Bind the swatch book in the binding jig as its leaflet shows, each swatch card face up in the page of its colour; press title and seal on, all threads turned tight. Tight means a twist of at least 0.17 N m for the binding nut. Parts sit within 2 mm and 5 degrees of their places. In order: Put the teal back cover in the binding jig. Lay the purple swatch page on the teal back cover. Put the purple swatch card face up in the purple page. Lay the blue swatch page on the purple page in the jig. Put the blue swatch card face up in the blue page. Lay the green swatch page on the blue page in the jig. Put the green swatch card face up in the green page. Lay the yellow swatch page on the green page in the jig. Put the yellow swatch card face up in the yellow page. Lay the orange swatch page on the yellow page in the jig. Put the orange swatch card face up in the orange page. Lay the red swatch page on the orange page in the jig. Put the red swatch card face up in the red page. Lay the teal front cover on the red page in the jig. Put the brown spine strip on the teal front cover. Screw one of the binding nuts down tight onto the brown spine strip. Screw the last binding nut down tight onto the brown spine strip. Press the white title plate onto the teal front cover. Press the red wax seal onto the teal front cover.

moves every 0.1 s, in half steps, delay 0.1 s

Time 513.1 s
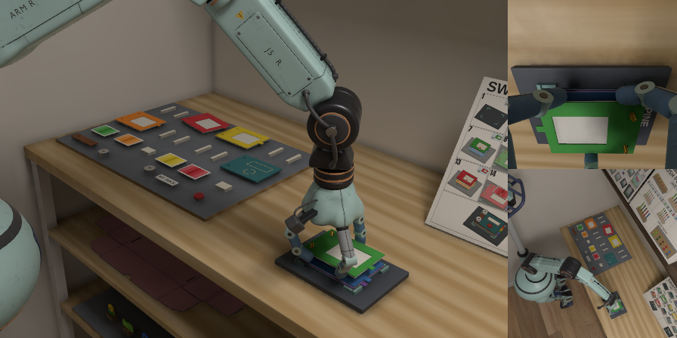C526 R535636441505600504474497596086t500462638i533517637m432537647e467515447

R499516498m501502499
R499510498m501504498
Rm501505497
Rt500501500m504503499
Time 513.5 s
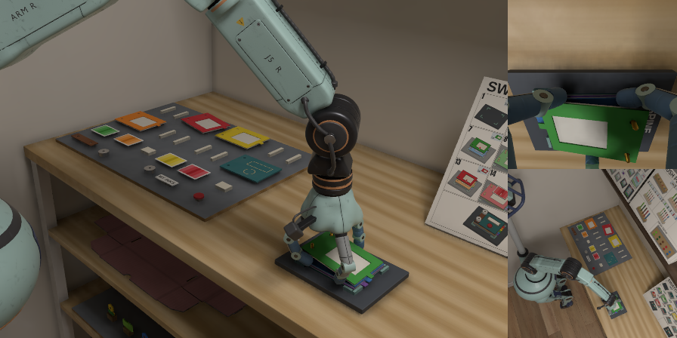C526 R534638441505600505474497596086t500462638i531518636m432540646e468517447

R500508500i502500502m505500501
Rm505497503
Rm496503500
Rm492505498
Rm488508494
Rt500502500i501500502m491505496
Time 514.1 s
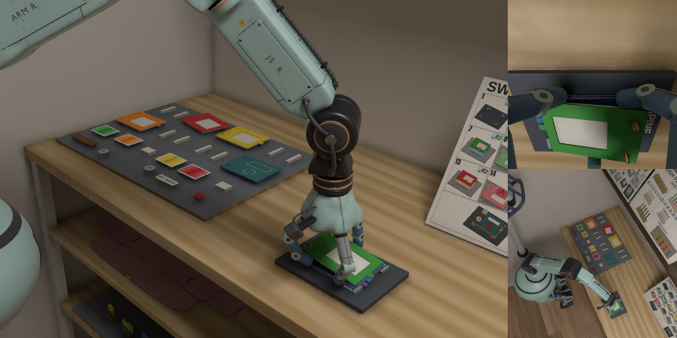C526 R534638441505600505474497596088t500462638i531518636m430544645e468517447

Rt500501499m497502498
Rm501499501
hold
hold
Rm501499500
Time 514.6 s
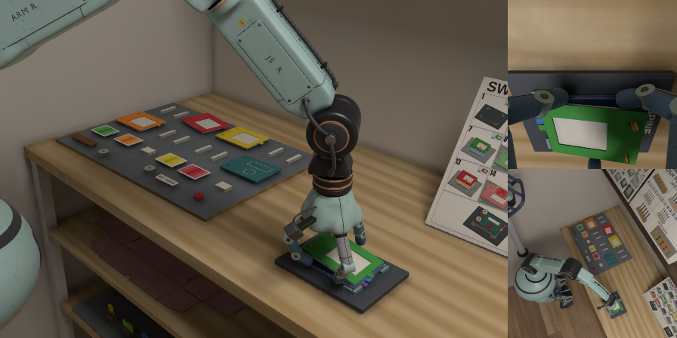C526 R534638441505600505474497596091t500464637i530518636m425547642e468517447

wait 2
R499504498
R497500495
R499494496
R499486498
R500484500m500499500
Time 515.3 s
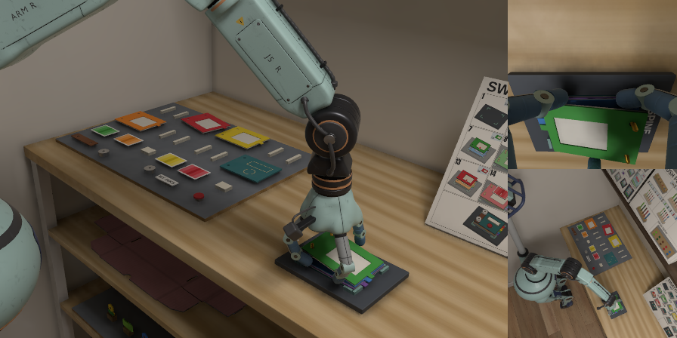C526 R534638440505600505474497596091t500464637i531518637m425546642e467516447

R500486500m499499501
Rm499498502
hold
hold
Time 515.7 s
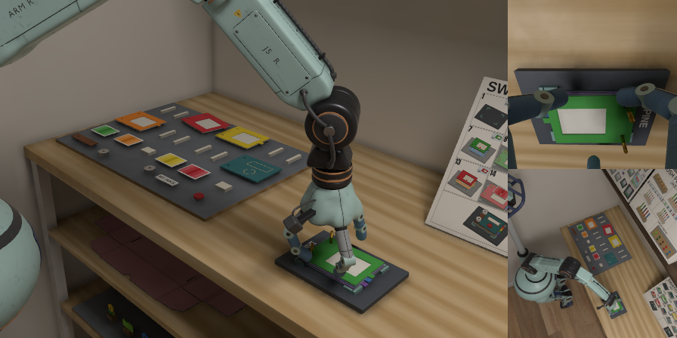C526 R534635440506600504474497596092t500464637i532518638m424546643e466514447

hold
R499482502t500497504i502501503m516490503
R497464503
R483456518
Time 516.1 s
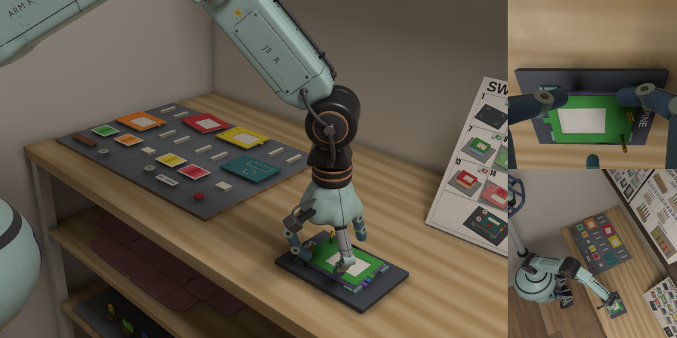C526 R534634441506600504474497596090t500463638i532518638m427543645e466514447

R467460539499496502500m510494500
R450476561498494501500m510494500
R438492576498492501500m510494500
R429498584499490502500m510494500
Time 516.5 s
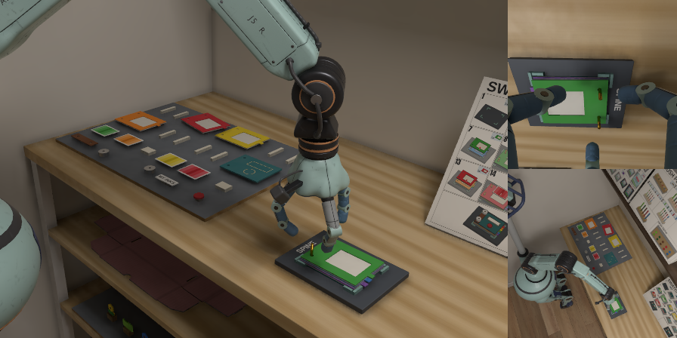C526 R527626448505600504471498596080t500460641i534519640m444532647e459505452

R430500583499490502500m510494500
R430500583499490502500m510494500
R430500583499490502500m510494498
R429500584501490502500m510494494
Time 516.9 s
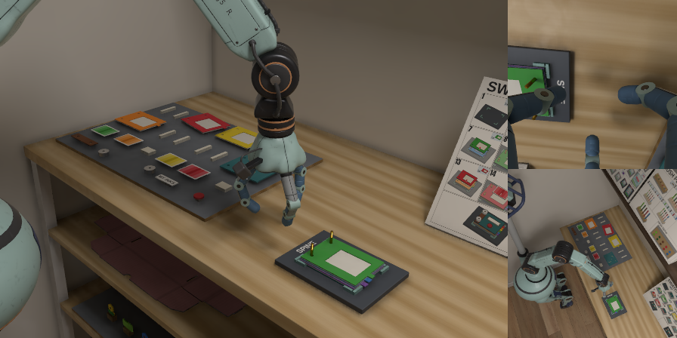C526 R511626466505600503464499593071t500461641i534519641m456526647e451498461

R430502583501492502500t500504499i496498499m503498500
R428502582499492502500t500509497i490494497m508496500
R430500583499490502500t500500501i501500500m502499498
R429502584499490502500t500497501
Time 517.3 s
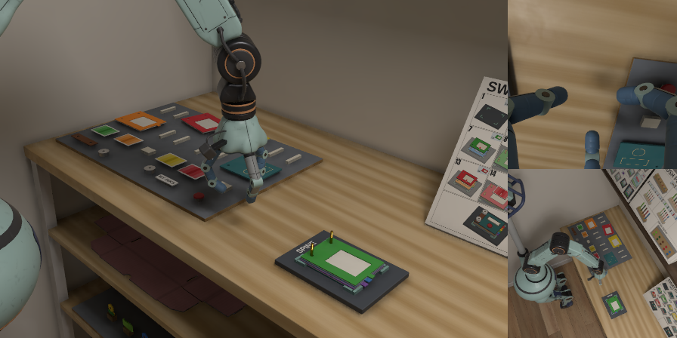C526 R495626484504600502458500591060t500464640i531518640m463521645e443493470

R430504583499490502500
R430504583501490502500i503502501
R429504584501490502500
R430504583499490502500
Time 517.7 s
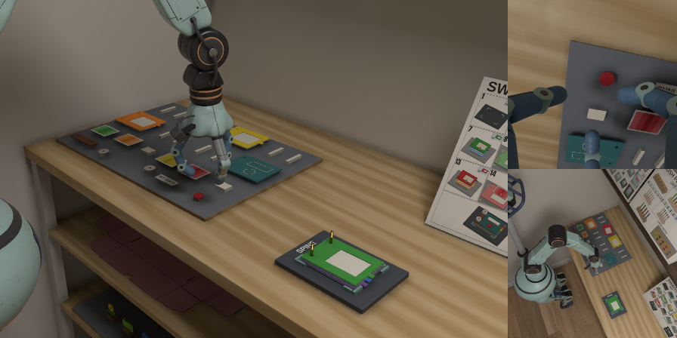C526 R479627502503600502451500587062t500461641i534519640m466519641e435491478

R427506584499492502500
R428506582501492502500
R430508583501490502500
R430508583501490502500
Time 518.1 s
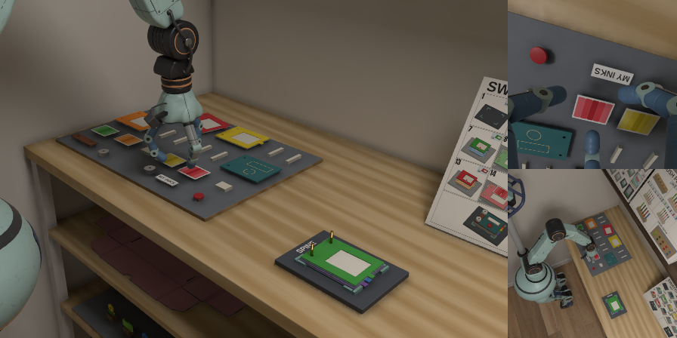C526 R464628521502600501445500584062t500461641i534519641m466520641e429492487

R429506584499490502500
R429506584499490502500
R430506583501492502500
R430506581501492502500
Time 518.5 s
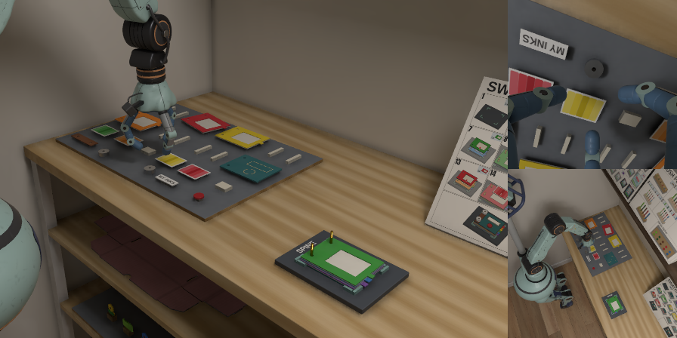C526 R448629539502600500439501579062t500461641i534519641m466520641e422494497

R428508582499490502500
R428506582499490502500
R430506583501490502500
R430508583501490502500
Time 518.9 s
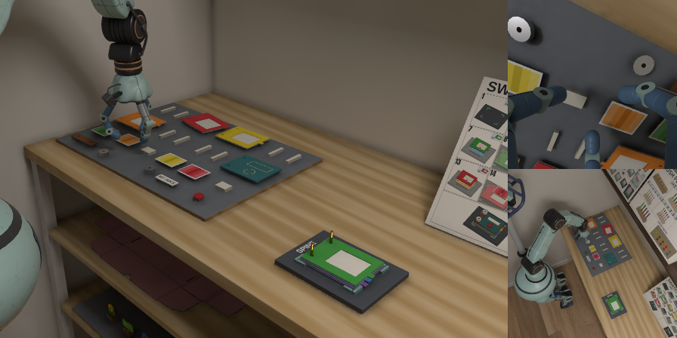C526 R432630556501600499434501575062t500461641i534519641m466520641e415499506

R430506581499492502500
R436506574499492502500
R445506566501492502500
R457504551502494501500
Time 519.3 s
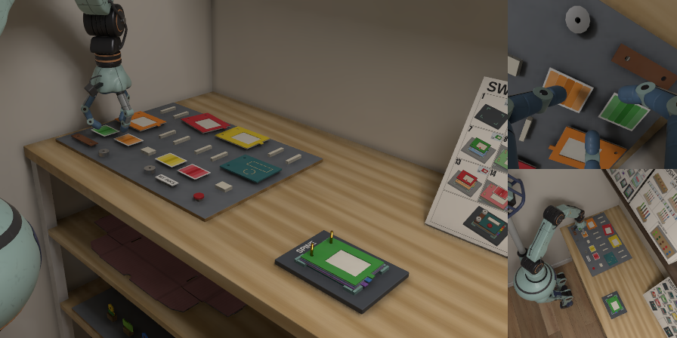C526 R417632574500600498429501570062t500461641i534519641m466520641e408506516

R470502535502496501500
R483502518
hold
hold
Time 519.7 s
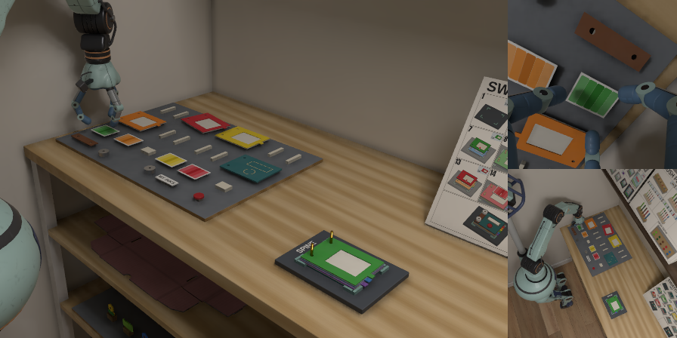C526 R410633582500600499427501568062t500461641i534519641m466520641e404510520

R502498501500500500500
hold
R500500500
hold
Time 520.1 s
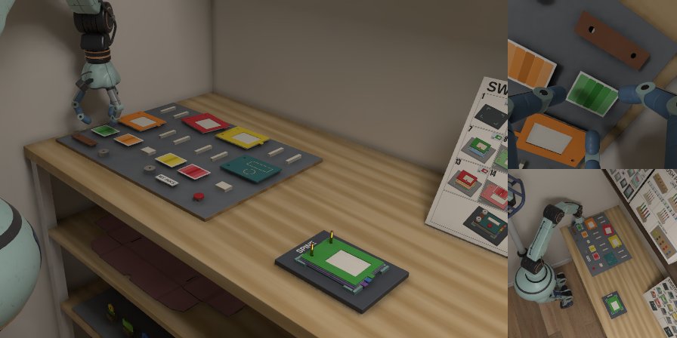C526 R410633582500600499427500568062t500461641i534519641m466520641e404510520

hold
R501516498
R501530496500498500500
R501534496
R501530498
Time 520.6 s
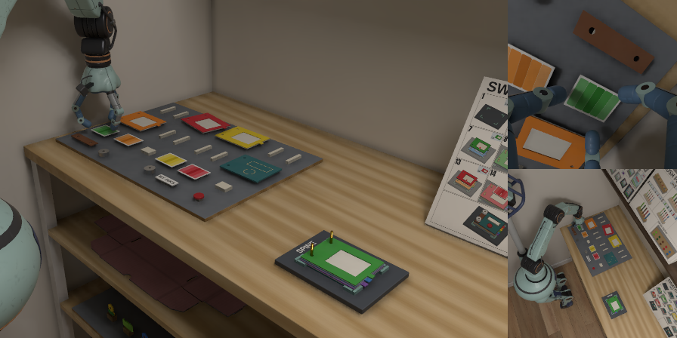C526 R410636582500600499426500568062t500461641i534519641m466520641e405512521

R500520500
R501512498
hold
hold
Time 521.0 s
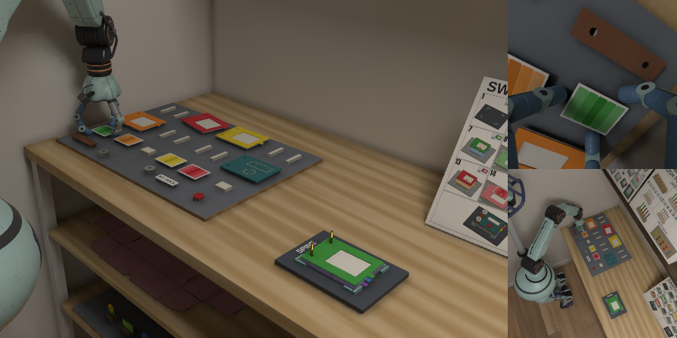C526 R410640581500600499426500567062t500461641i534519641m466520641e405514523

R500508500t500502498i496497494m504497494
R500510500t500505494
R500510500i496498494m504497494
Rt500503500i498499501m502499501
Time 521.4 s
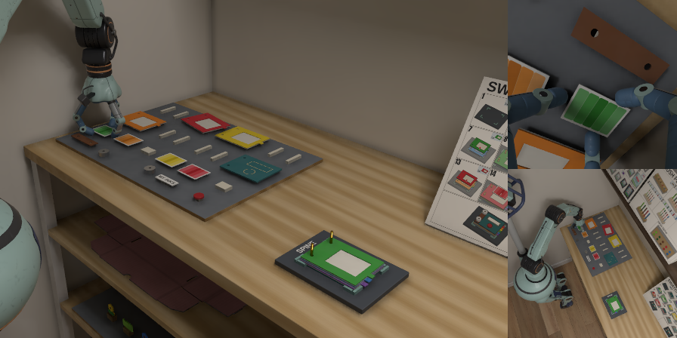C526 R410641581500600499426501567054t500464637i530517636m470517636e405514523

Rt500501502i498499502m502499502
Rt500502501i497499501m503499501
hold
hold
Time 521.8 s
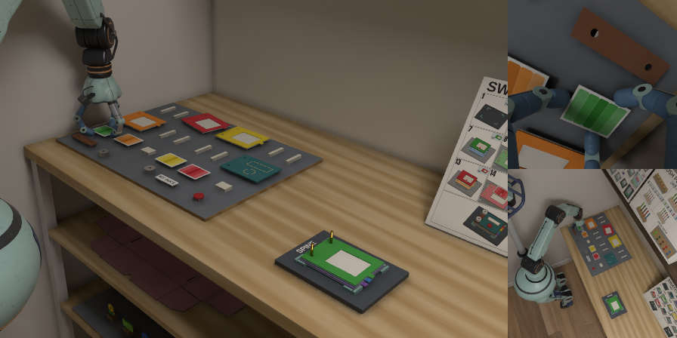C526 R410641581500600499426501567052t500466637i530516637m470517637e405515523

Rt500501500
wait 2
R500496500
R500490500
R500482500
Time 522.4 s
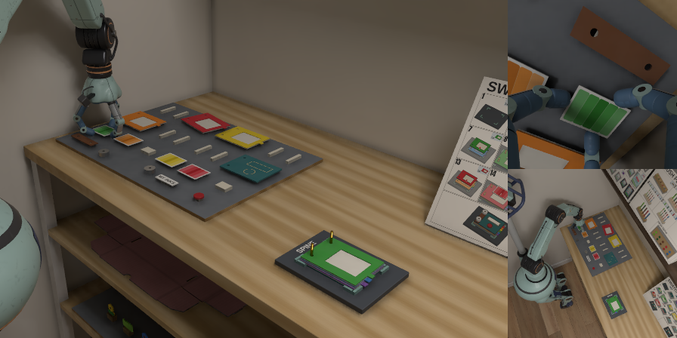C526 R410641581500600499426501567052t500466637i529516637m471516637e405515523

R500478500
R500486500
hold
R500500500
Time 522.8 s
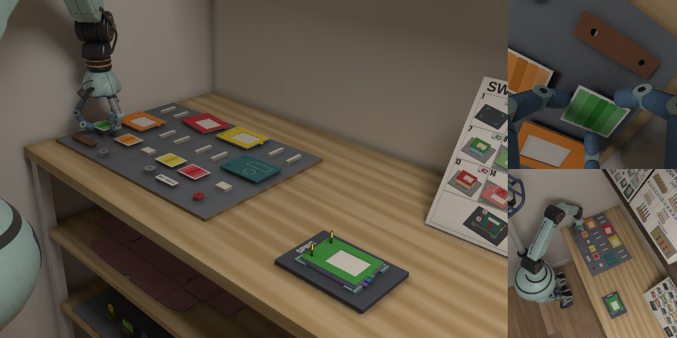C526 R410637581500600499426500567052t500466637i529516637m471516637e405512521

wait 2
R500496500
R500492500
R500488500
R501482498
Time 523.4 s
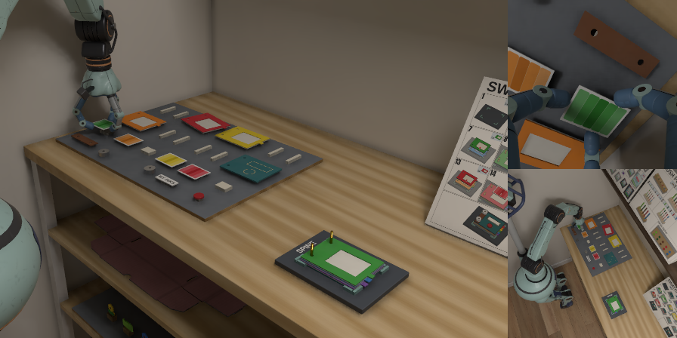C526 R410637581500600499426500567052t500466637i529516637m471516637e405512521

R506464491
R518452480
R540458459
R558474439
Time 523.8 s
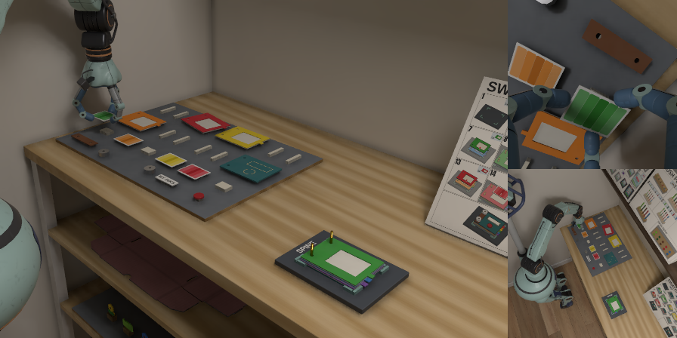C526 R412629579500600499426500567052t500466637i529516637m471516637e405507517

R569488430
R572498424
R573500420
R573500422
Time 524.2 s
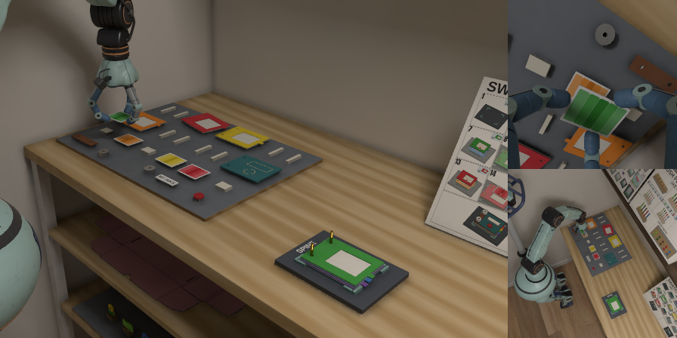C526 R426626565499600500426500567052t500466637i529516637m471516637e412499508

R573500422498502499500
R573500420
R573500422
R572500424
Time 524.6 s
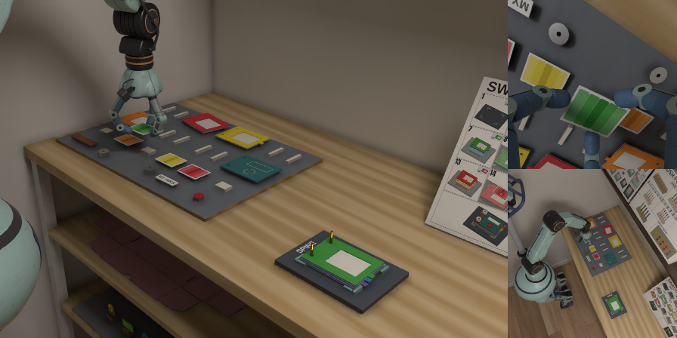C526 R443626547499600500427500568052t500466637i529516637m471516637e420495499

R572500424
R573500422
R573500422
R573500422
